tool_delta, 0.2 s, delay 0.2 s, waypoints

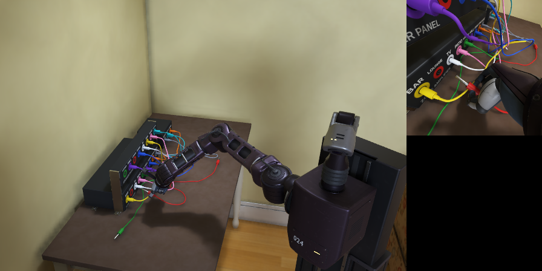R -207 1011 1307, -48 87 -10, 18 21 96, 2, tips 15 28 90, 15 48 91, 6 38 53, -8 36 47, -18 35 43. Base. Camera 1054, 1 48 88, 100 -1 0

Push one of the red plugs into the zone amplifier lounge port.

R526506525499501501498t502518490i504484490m500500500r499499500l500499501 B500500500
